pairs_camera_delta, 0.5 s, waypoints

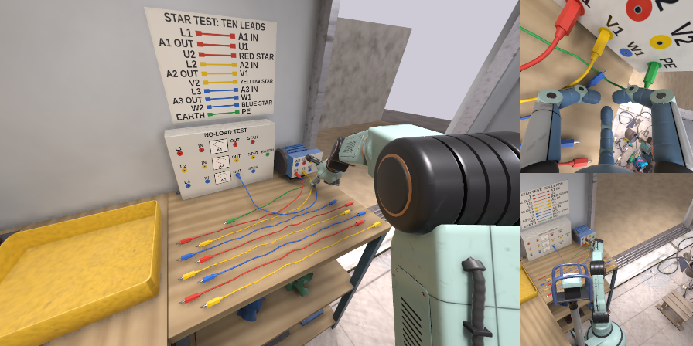R 265 28 748, 3 36 93, 88 -45 15, 19, tips 0 -18 132, 15 9 133, -15 9 133. Base. Head -24 30. Camera 1307, 0 -86 -51

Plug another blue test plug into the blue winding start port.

position x=-15 y=+10 z=+34 rotation rx=+0.0 ry=-0.4 rz=-0.2 grip=-1 thumb thumb_x=+0 thumb_y=+0 thumb_z=+0 index index_x=+0 index_y=+0 index_z=+1 middle middle_x=+0 middle_y=+0 middle_z=+0 | base forward=+0 left=+0 turn_left=+0.0 | head pan=+0.1 tilt=+0.0
